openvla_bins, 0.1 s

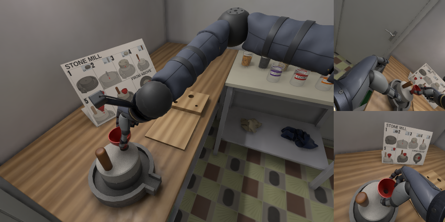R -140 68 500, -34 80 50, -33 -60 73, 42, tips 15 7 124, 15 84 125, 6 44 69, -10 41 61, -21 40 56. L -139 206 197, -10 -38 92, 98 -21 2, 96, tips 15 12 123, 21 -106 124, 4 -106 125, -13 -107 122, -28 -104 102. Base. Camera 545, -5 -76 -65

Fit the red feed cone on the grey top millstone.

129 131 130 128 128 128 73 128 128 128 128 128 128 128 128 128 128 128 128 128 128 128 128 128 128 128 128 128 255 128 128 128 128 128 128 128 128 128 128 128 128 128 128 128 128 128 128
